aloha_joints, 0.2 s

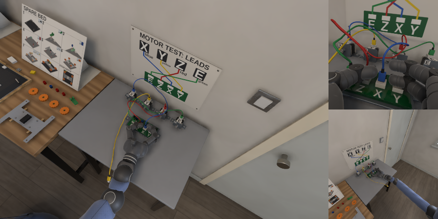R joints -1 10 10 91 -19 -5 96, 874 -364 45, 98 14 -10, 14 -99 7, 19, tips 0 -22 159, 15 19 160, -15 21 161. Torso joints 893. Base. Camera 493 -522 838, 54 12 -83, 43 -89 15
[-0.010, 0.166, 0.179, 1.596, -0.332, -0.092, 1.671, 0.13, 0.000, -0.022, 0.159, 0.015, 0.019, 0.160, -0.015, 0.021, 0.161, 0.893, 0.000, 0.000, 0.000]

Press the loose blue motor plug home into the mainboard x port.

[-0.010, 0.165, 0.180, 1.601, -0.332, -0.095, 1.673, 0.06, 0.000, -0.016, 0.158, 0.015, 0.014, 0.160, -0.015, 0.015, 0.160, 0.893, 0.000, 0.000, 0.000]
